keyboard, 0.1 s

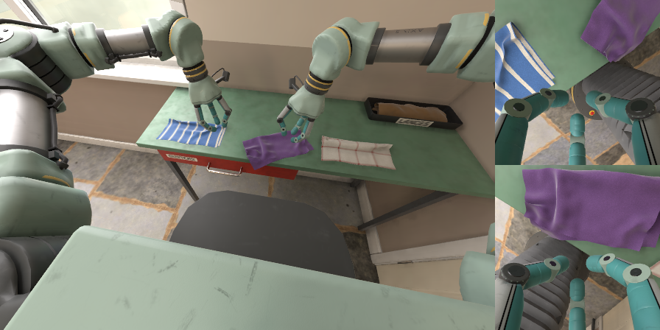R 137 380 372, -19 98 -6, 97 17 -18, 24, tips 0 -20 146, 17 10 147, -17 10 147. L -99 379 417, 22 97 -14, 95 -24 -18, 24, tips 0 20 146, 17 -10 146, -17 -10 147. Base. Head 10 56. Camera 1244, 0 83 56, 100 0 0

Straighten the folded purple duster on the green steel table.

R> x1 B -5 -15 -0.1
